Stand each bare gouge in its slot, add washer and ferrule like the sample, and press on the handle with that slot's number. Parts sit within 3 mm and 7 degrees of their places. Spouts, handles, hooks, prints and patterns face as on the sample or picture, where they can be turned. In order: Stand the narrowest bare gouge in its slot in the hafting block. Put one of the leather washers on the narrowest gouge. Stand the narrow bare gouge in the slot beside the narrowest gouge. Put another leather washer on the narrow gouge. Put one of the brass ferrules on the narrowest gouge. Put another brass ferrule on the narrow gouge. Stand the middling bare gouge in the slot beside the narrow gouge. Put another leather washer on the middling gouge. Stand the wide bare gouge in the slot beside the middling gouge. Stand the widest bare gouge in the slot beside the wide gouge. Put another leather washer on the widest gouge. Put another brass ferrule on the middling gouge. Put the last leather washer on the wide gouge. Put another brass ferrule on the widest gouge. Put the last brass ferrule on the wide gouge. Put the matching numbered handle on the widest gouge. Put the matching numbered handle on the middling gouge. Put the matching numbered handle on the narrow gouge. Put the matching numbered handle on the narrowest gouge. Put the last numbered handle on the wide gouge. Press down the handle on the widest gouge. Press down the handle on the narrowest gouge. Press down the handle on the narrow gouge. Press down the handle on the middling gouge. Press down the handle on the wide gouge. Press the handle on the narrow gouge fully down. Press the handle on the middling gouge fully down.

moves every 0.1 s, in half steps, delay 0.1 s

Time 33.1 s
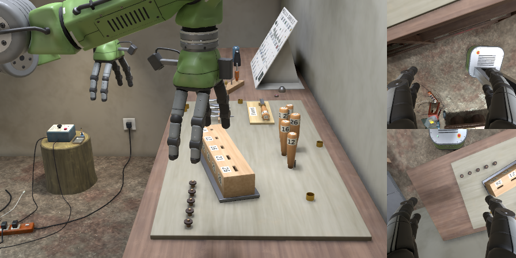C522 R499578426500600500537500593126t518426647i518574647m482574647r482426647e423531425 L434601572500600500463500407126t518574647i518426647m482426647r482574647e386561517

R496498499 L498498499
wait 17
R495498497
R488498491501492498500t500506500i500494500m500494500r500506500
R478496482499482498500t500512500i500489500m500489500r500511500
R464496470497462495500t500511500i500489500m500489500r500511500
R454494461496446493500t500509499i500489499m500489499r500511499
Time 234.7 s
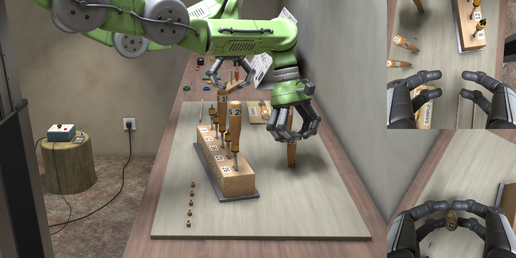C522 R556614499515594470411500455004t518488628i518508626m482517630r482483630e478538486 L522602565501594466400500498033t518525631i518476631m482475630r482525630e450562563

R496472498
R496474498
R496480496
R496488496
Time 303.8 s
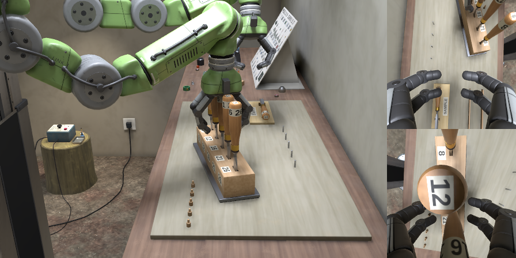C522 R511606505500600505598499519060t518462639i518538639m482538639r482462639e445566470 L535587564499594466400500503035t518525631i518475631m482475631r482526631e463545565

R492552496
hold
R490554495
R506502500500500500500
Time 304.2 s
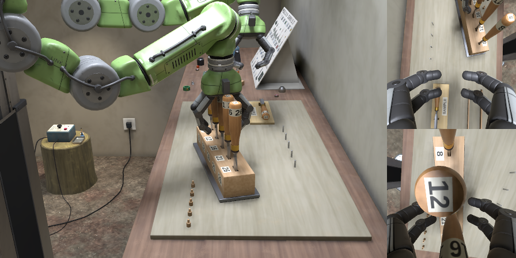C522 R512606505501600506598497519060t518462639i518538639m482538639r482462639e445566470 L534587564499594466400500503035t518525631i518475631m482475631r482526631e464545565

hold
R504506502
hold
hold
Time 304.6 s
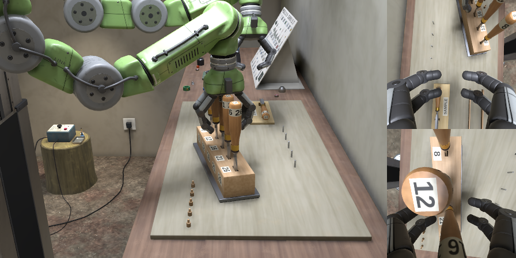C522 R513606506502600506598497519060t518462639i518538639m482538639r482462639e445566470 L536588564499594466400500503035t518525631i518475631m482475631r482526631e464545566

R492504498
hold
hold
R498506498500500502500
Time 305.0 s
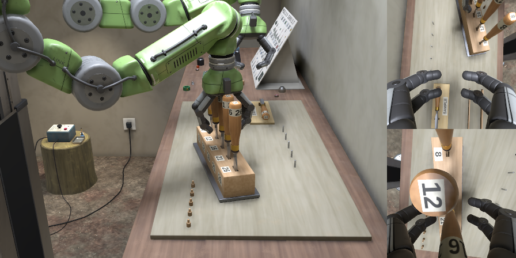C522 R512606506502600506598497519060t518462639i518538639m482538639r482462639e445566470 L535587564499594466400500503035t518525631i518475631m482475631r482526631e463545566

R494514496500500504500
R488520497498498506500
R482524495498498506500
R480524493
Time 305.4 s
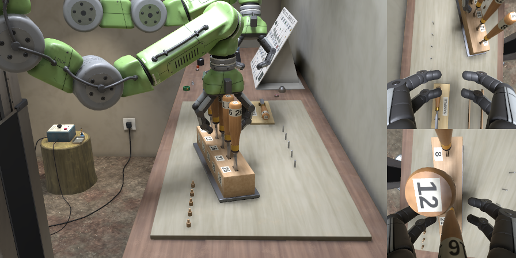C522 R512606506500600506598499519060t518462639i518538639m482538639r482462639e445566470 L535587564499594466400500503035t518525631i518475631m482475631r482526631e464545565

R482520493
R486516495
R492508496
R494500496
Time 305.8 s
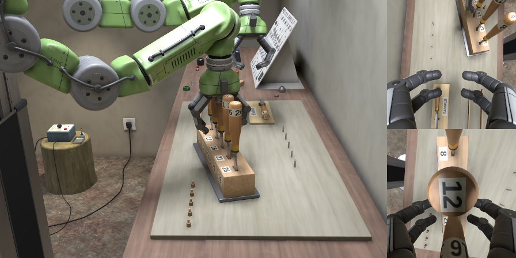C522 R510606505499600505598500519060t518462639i518538639m482538639r482462639e444566470 L535587564499594466400500503035t518525631i518475631m482475631r482526631e464545566

R494488498
R496476496 L496498498
R499466486
R504464470
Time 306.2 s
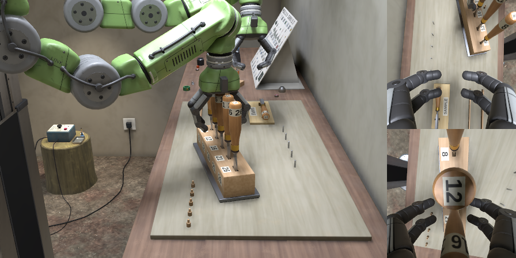C522 R510604505498600505598501519060t518462639i518538639m482538639r482462639e444565470 L536587564499594466400500503035t518525631i518475631m482475631r482526631e463545565

R513474447
R518490429
R514510439
R508526463
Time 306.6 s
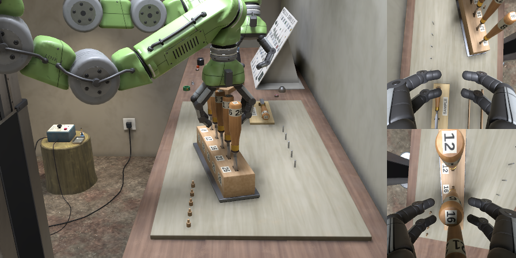C522 R512599494498600506598501519060t518462639i518538639m482538639r482462639e445562465 L535587564499594466400500503035t518525631i518475631m482475631r482526631e463545565

R503534486
R500534496
R496532500
R494536500
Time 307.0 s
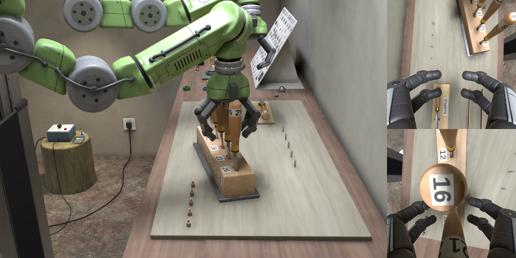C522 R514605491499600506598500519060t518462639i518538639m482538639r482462639e444566465 L535587564499594466400500503035t518525631i518475631m482475631r482526631e463545565

R492546498
R492554496
R492554496
R506502498500500500500
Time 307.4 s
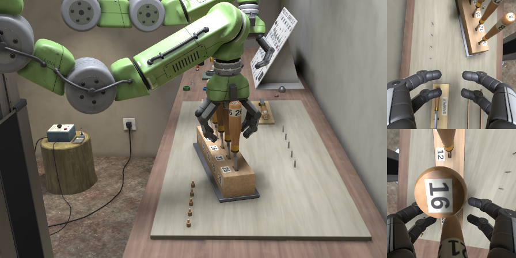C522 R514605491501600506598498519060t518462639i518538639m482538639r482462639e445566465 L534587564499594466400500503035t518525631i518475631m482475631r482526631e464545565

hold
hold
R496506500
hold
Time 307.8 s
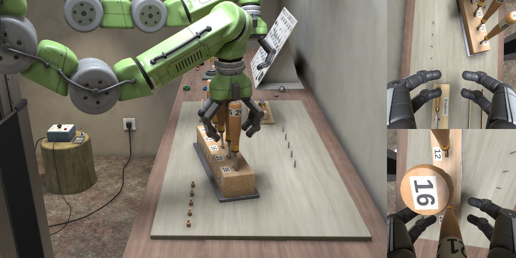C522 R516605491501600505598498519060t518462639i518538639m482538639r482462639e445566465 L536588564499594466400499503035t518525631i518475631m482475631r482526631e464546566

hold
R496504498
hold
R498506500500500502500
